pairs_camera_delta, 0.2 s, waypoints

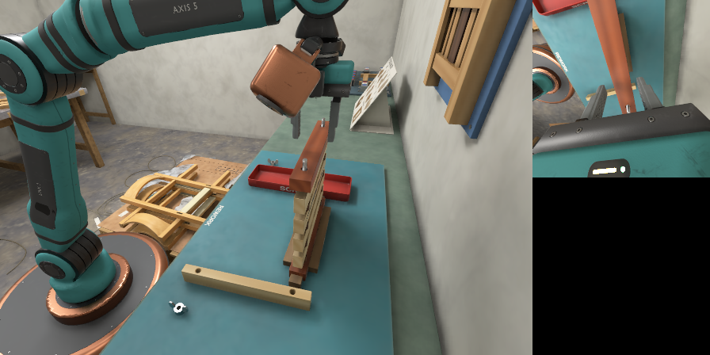R 88 -83 483, 4 84 54, 94 14 -30, 54. Camera 1270, -4 -84 -54

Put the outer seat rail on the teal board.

position x=+2 y=+35 z=+23 rotation rx=+0.1 ry=-0.4 rz=-0.3
